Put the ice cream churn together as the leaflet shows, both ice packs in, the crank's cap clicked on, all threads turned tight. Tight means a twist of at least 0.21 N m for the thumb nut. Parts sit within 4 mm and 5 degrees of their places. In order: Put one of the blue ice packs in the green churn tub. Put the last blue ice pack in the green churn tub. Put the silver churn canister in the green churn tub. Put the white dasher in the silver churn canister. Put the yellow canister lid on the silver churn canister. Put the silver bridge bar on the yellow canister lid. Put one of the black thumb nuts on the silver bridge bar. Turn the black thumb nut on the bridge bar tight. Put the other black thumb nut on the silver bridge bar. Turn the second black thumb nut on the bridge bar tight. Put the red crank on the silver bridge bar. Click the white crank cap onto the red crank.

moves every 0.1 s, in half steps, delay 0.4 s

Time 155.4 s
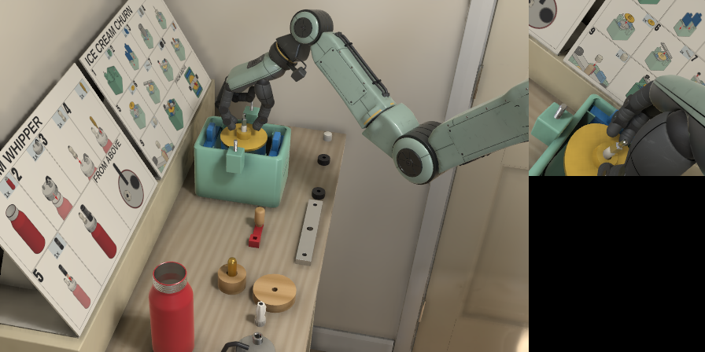C537 R498719590498600498401499514042t520526648i531587650m508587650r487549579e583699536

R565490430
R568498426499502498500
R566510427499502498500
R563524431499500498500
R556546439499500498500
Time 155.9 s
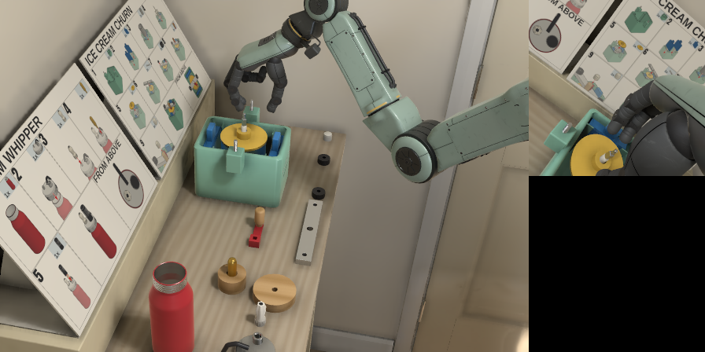C537 R507706580498600498401499515046t520524648i531589650m508588650r487549580e586703532

R546568449499502498500
R538584460
R529590469
R525592474501500497500
R525594474501502497500
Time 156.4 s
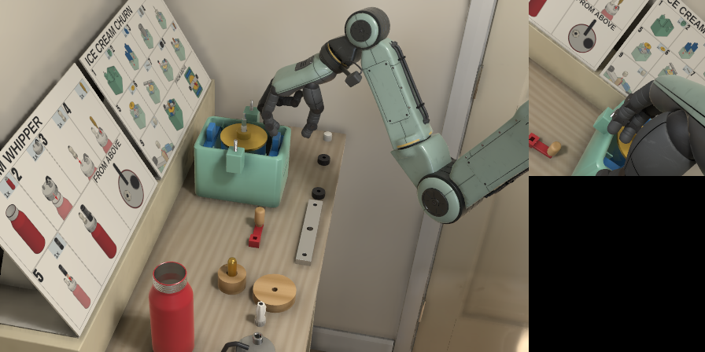C537 R524712562498600499401498517046t520524648i531589650m508588650r487549580e600716516

R523588475
R520580478
R516566483
R511548487
R507528492
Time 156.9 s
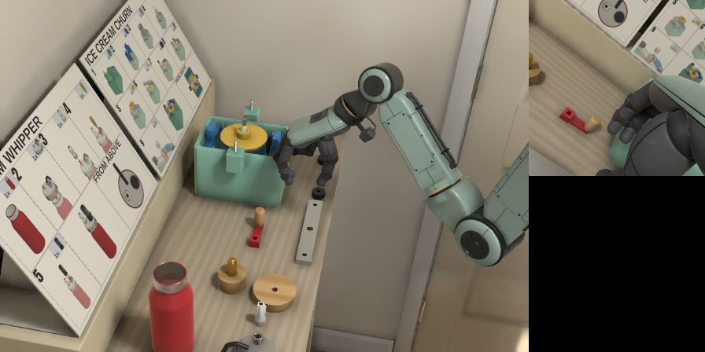C537 R532737554500600499402500518046t520524648i531589650m508588650r487549580e616724499

hold
hold
hold
R500500500
R500510500
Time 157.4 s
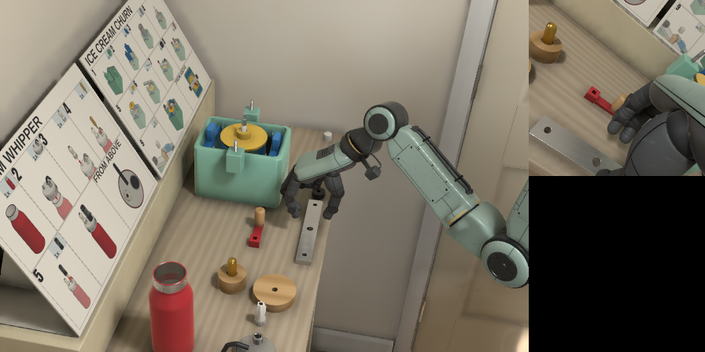C537 R535751550500600499402500518046t520524648i531589650m508588650r487549580e622725493

R498526501501502497500
R498536501t500504500i500497500m500497500
R500538500500500500500t500505500i500495500m500495500
R502534499
R502530499t500503500i500499500m500499500
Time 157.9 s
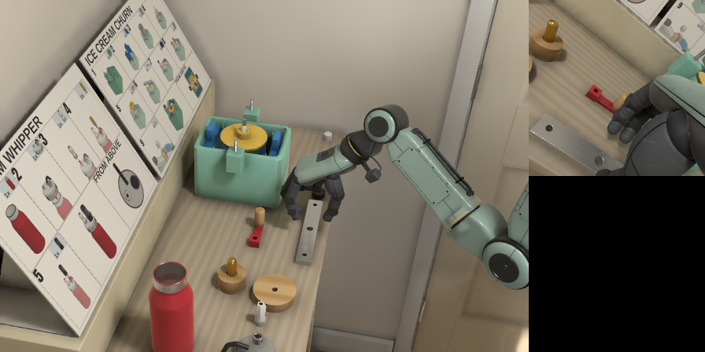C537 R535753550500600500402501519046t520524648i531589650m508588650r487549580e622725493

R500522500t500510498i499495499m500496499r500500497
Rt500501500i500499500m500499500r500499500
Rt500504499i500497499m500497499r500500499
Rt500496501i500500501m500501501r500500502
Ri500497501
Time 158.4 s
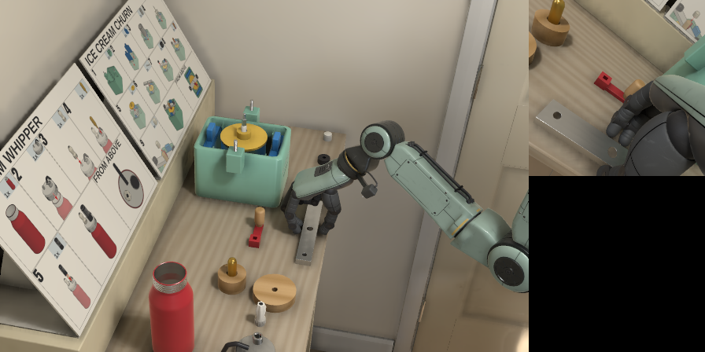C537 R535762550501600500402501519034t520530648i531584650m508584649r487549579e624725491

Rt500502500i499500500m500499500r500500501
Rt501513497i499496498m500494498r500500497
Rt502523494i499491497m499489496
Rt502522493i499490497m499490496r500500496
Ri499489497m499489496r500500496
Rt502521494i499488497
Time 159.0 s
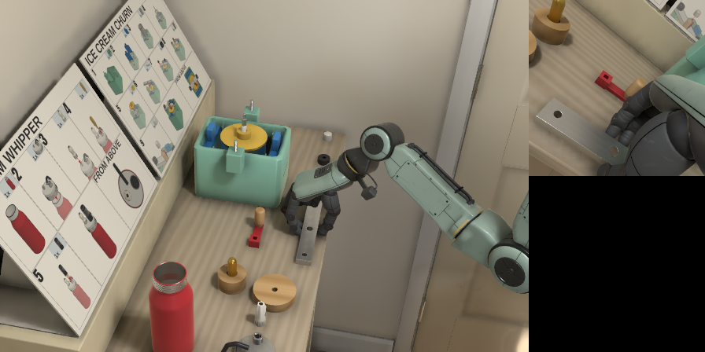C537 R535762550500600500402500519029t520533648i530581649m508582649r487548579e624725491

R500500500r500500497
Rr500501497
hold
R500496500t501521494r500501497
R497474504
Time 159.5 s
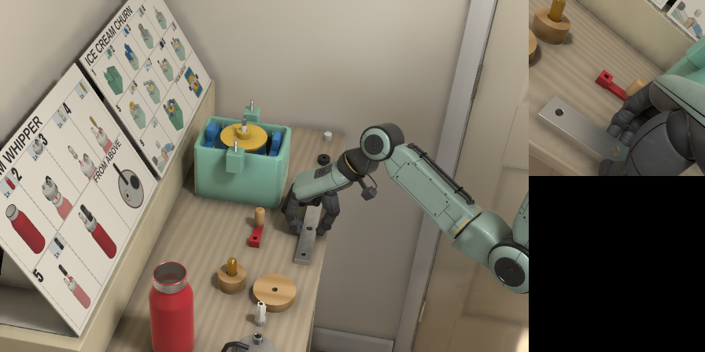C537 R535762550500600500402500519027t520535648i530581649m508581649r487548573e624725491

R491446509r500501497
R485422515
R479408520
R477400525r500501499
R477400525
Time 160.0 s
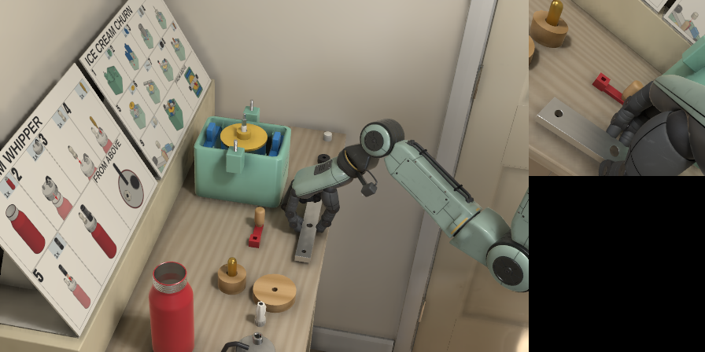C537 R534757551500600500402500519027t520535648i530580649m508580649r487550569e622725493

R477400525
R475400526
R470402529
R465412536499502498500
R452438550
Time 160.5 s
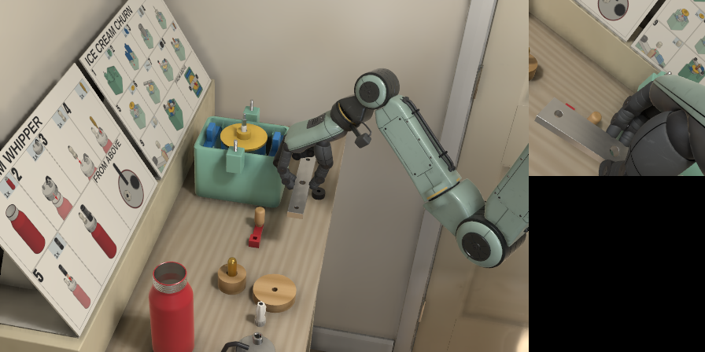C537 R528730558500600500402500519027t520535648i530580649m508580649r486551567e609721507

R439464565
R434484573
R431496574
R433500571
R439500565
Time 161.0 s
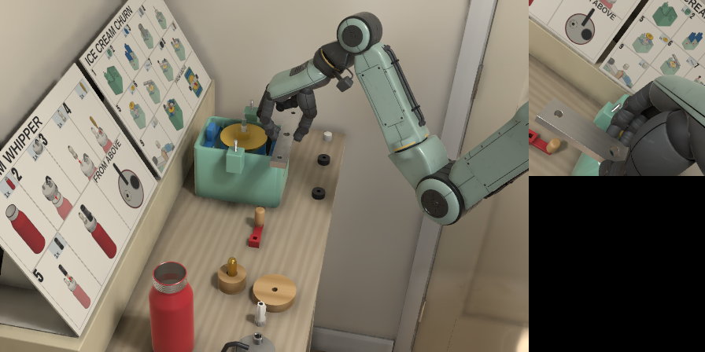C537 R516711570502600499402502520027t520535648i530580649m508580649r486551567e591710524

R453500552
R468500534
R484500517
hold
hold
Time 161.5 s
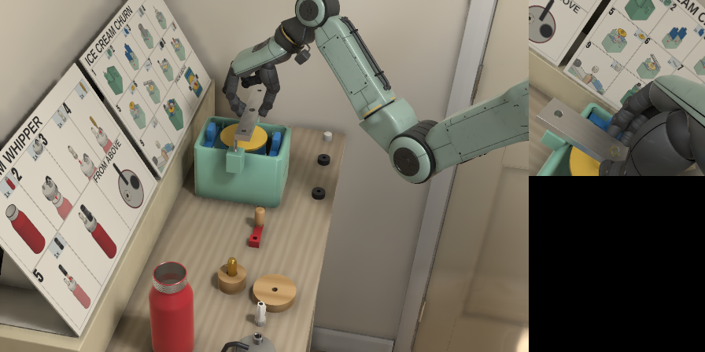C537 R499710588502600498402503520027t520535648i530580649m508580649r486551567e580697536

hold
hold
hold
hold
hold
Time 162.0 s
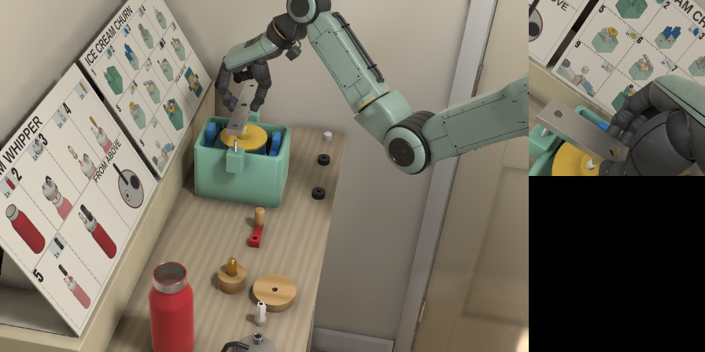C537 R497710590501600499402501520027t520535648i530580649m508580649r486551567e579696537

hold
R502508499
R505518497
R505522497498502501500
R502518499
R500516500500500500500
R500514500
R499516498
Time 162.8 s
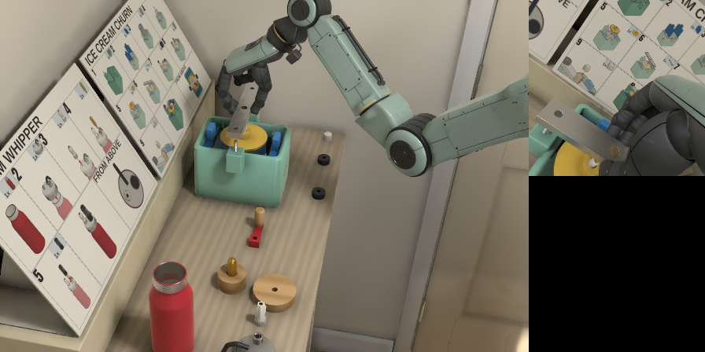C537 R498713590501600499402501520027t520535648i530580649m508580649r486551567e581698536

R500520500
R500524500
R500526500
R500516500
hold
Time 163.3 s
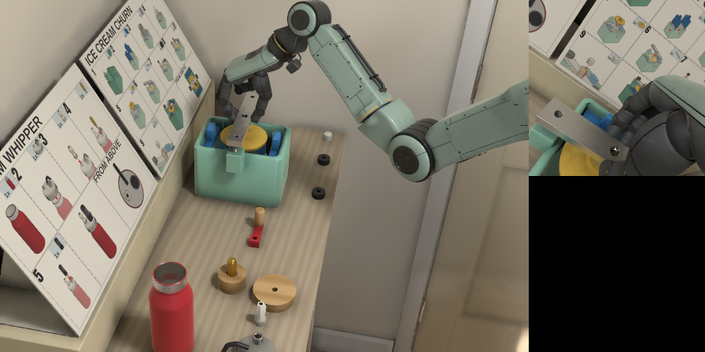C537 R498719590501600499402501520027t519535648i530580649m508580649r486551567e582699534

hold
R502502499t501517495i499492498m500492498
Rt500506499i500497500m500497500
Rt500499500i500501500m500501500
R500502500
R500502500t500499500
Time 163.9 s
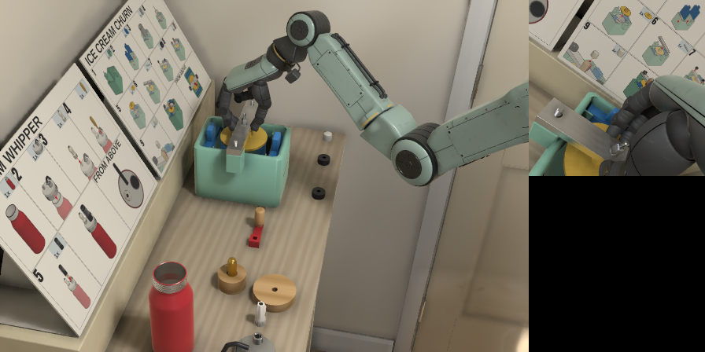C537 R498723590501600499402501521027t519535648i530581649m508581649r486551567e583700533

Rt500499500i500501500m500501500
Rt500497500i500503500m500503500
Rt500492500i500507500m500507500r500499503
Rm500505500r500497507
Ri500503500m500502500r500497508
Rr500498508
Rr500500506
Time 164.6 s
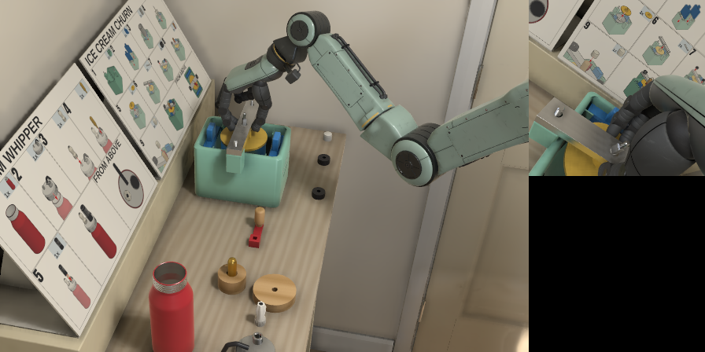C537 R498723590501600499402501521034t519531648i530584649m508584649r486551567e583700533

hold
hold
R500474500i500500501
R502450499
R506432503
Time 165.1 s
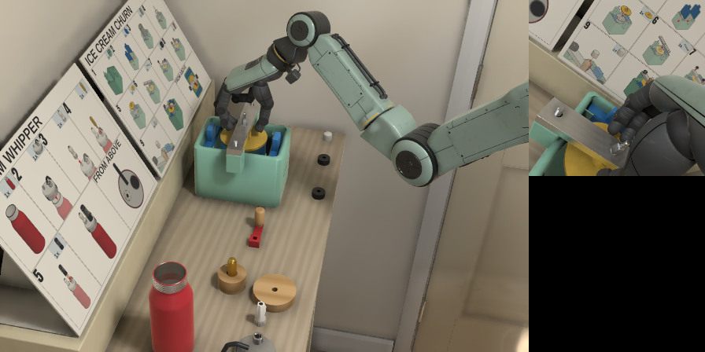C537 R498723590501600499402501521044t519524648i530588649m508587649r487548579e583700533

R519430510500498500500t500501501i500498500
R547446525t500503500i500497499m500499500
R575468540500498500500t500501500i500499499
R591486550
R594498550500496500500i500501500
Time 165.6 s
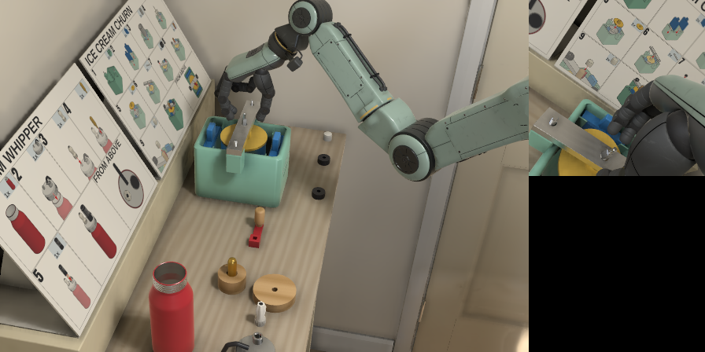C537 R499711591500600499402501520044t519524648i530588650m508587649r487548579e581697537

R591510550
R587524545499498498500
R574550538499498498500
R560576532
R545590526500498500500
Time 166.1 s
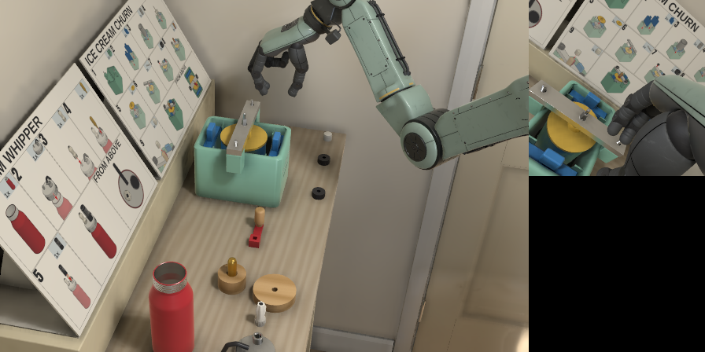C537 R521706602500600500402500518042t519526649i530587649m508586649r487548579e592698544

R538596521500496500500
R533598516
R532596517502498499500
R529592517
R527582513503498501500
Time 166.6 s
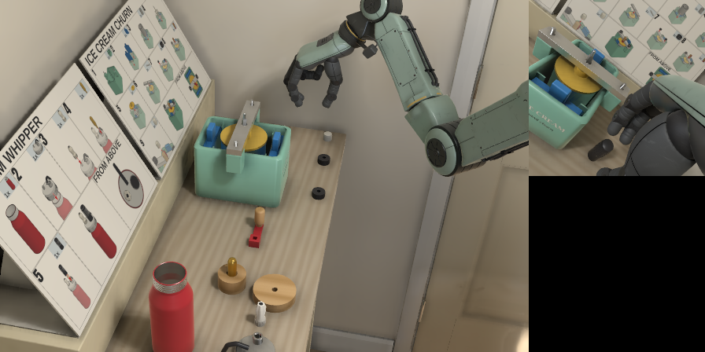C537 R538724612500600499401500515042t519526648i530587649m508586649r487548579e603704542

R520562508
R514540506
R505520502
hold
hold
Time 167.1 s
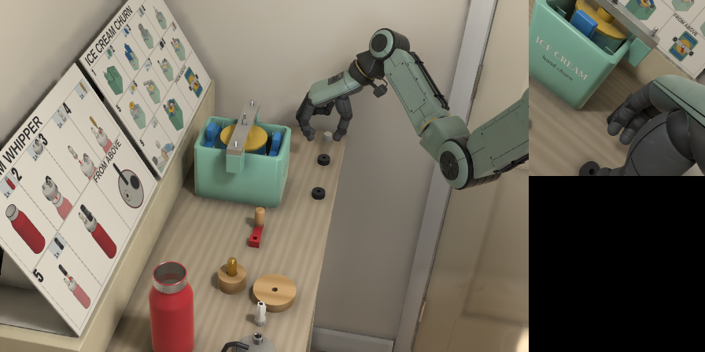C537 R546749616500600500401500513042t519526648i530587649m508586649r487548579e609708539

hold
hold
R500514500
R500530500t500501500
R502534499t500505500i500497500m501496500
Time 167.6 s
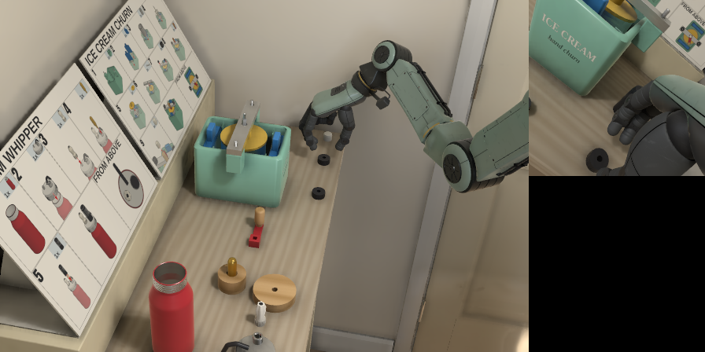C537 R547752616500600500401500513042t519526648i530587649m508586649r487548579e609708538

R500528500500500500500
R500526500t500503500i500496500
R500522500i500501500m500500501
R500514500t501507499i500498500m499498500r500500498
Rt500500501m500499500r500500501
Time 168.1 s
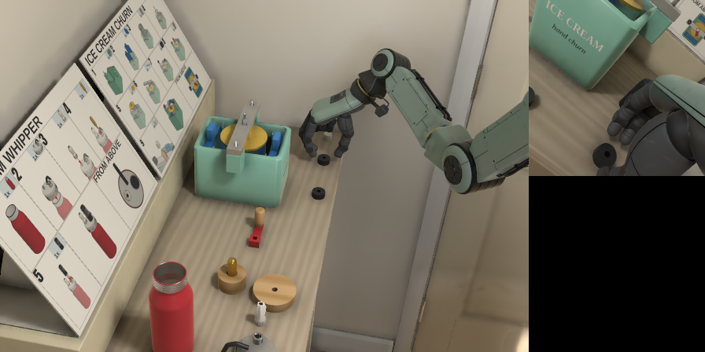C537 R547759616500600500401500513036t519529648i530585649m508583649r487548579e609709538

Rt500504499i500498500m500498499r500500499
Rt500508498i500496499m500495498r500501497
Rt501514496i500493499m499492498r500500496
Rt501515496i499492498m499492498r500500496
Rt501513497i499493499r500500497
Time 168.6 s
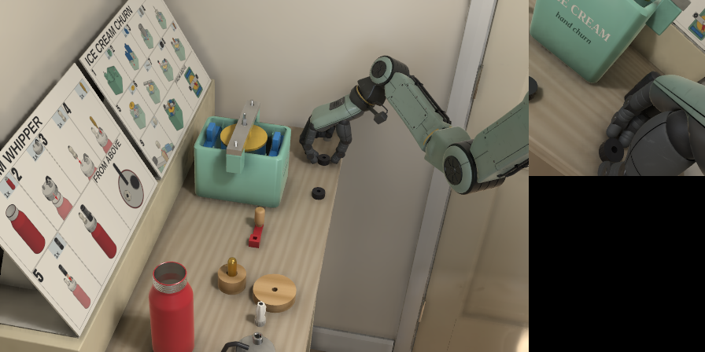C537 R547762616500600500401500513030t520533649i530582649m508582649r487548579e609709538

Ri499492499m500494499r500500497
Ri499492498m500494498r500501497
Rt501514496i499491498m500492498r500501497
Ri499491498r500501497
Rt501515496r500501497
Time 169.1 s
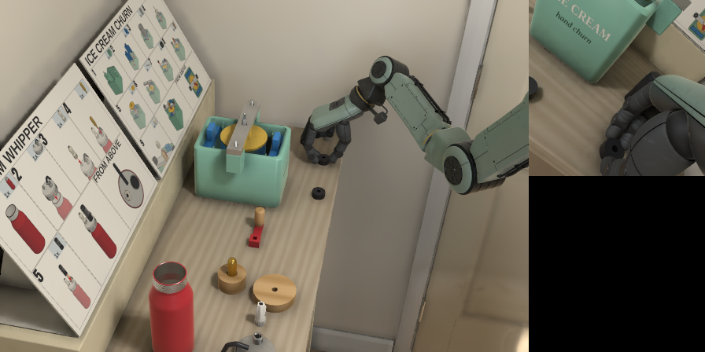C537 R547762616500600500401500513020t520539647i530579650m507577649r487549573e609709538

R500496500
R496474500500498500500
R490444498500496500500r500501499
R480418497500494500500
R475404495497492499500
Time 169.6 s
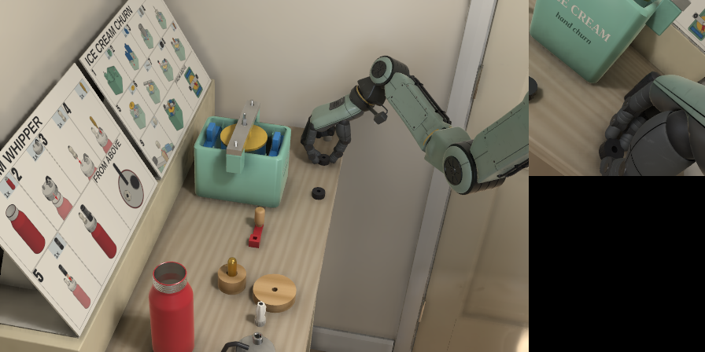C537 R547762616500600500401500513020t520539648i531579650m507576649r486551569e609709538

R471396497497492499500
R470396498500492500500
R469396496500490500500
R466398495498490501500
R457404495497490499500
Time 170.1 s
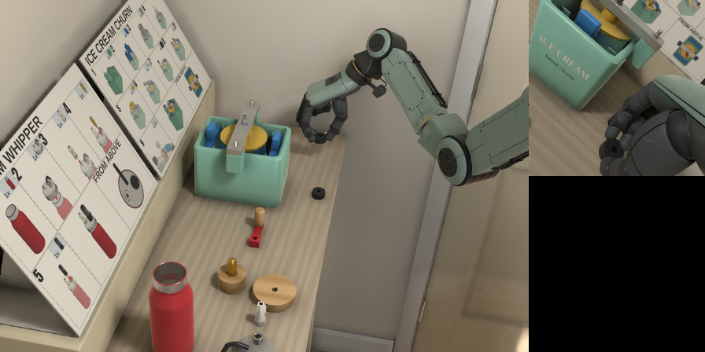C537 R542740616500600500400500507020t520539648i531579650m507576649r486552568e605705542

R443416494499492498500
R421452491500492500500
R401486488498492501500
R398506486500492500500
R405514486501492502500
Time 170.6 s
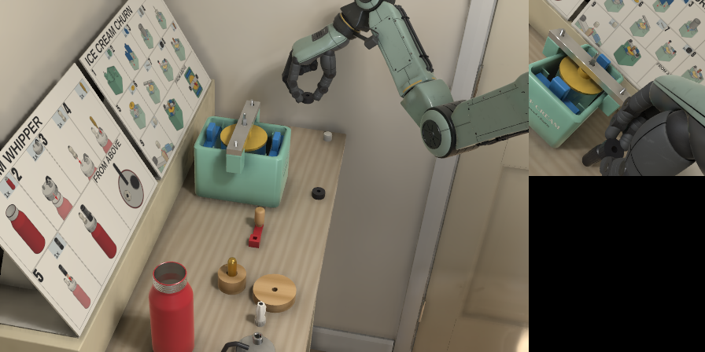C537 R530713614500600500400500499020t520539648i531579650m507576649r486552568e596694551

R427514490501494502500
R453510495501496502500
R477506499
R493502499
hold
